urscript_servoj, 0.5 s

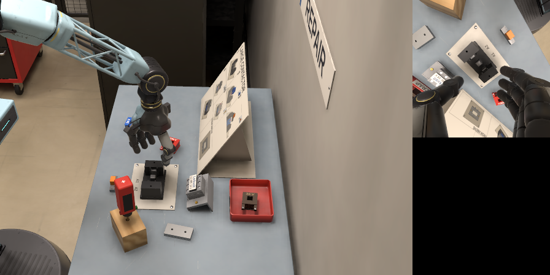R joints 20 34 41 108 -29 49 -108, 669 126 136, -1 0 -100, -81 59 1, 77, tips 0 -51 176, 30 48 178, 0 49 178, -30 49 178. Torso joints 514. Base. Camera 998 -977 1186, -11 75 -66, 99 16 1
servoj([0.3425, 0.5978, 0.7111, 1.8836, -0.5026, 0.8542, -1.8847])
rq_move(126)
set_thumb([0.000, -0.051, 0.176])
set_index([0.030, 0.048, 0.178])
set_middle([0.000, 0.049, 0.178])
set_ring([-0.030, 0.049, 0.178])
set_torso([0.514])
set_base([0.000, 0.000, 0.0000])

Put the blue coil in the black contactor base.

servoj([0.2097, 0.6028, 0.7742, 1.9690, -0.5523, 0.8148, -1.9014])
set_thumb([0.000, -0.052, 0.176])
set_index([0.030, 0.049, 0.178])
set_base([0.000, 0.000, 0.0001])
